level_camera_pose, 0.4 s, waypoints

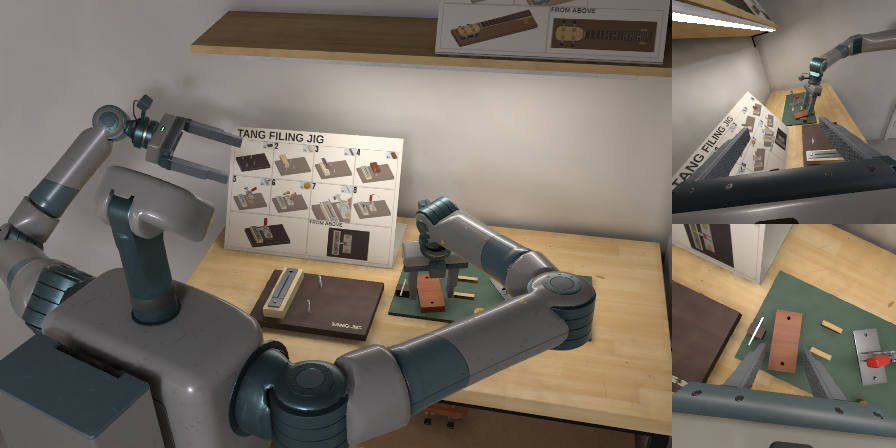R 145 1073 1339, -1 94 34, 100 0 4, 67. L -274 810 1496, 94 34 -8, -11 8 -99, 128. Base. Camera 1114, -3 55 83, 100 6 0
R536768585499594534600500504067 L432703624594534492489508401128 B500500500

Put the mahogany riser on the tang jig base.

R536772584499594535600500503067 L431703624594534492489508401128
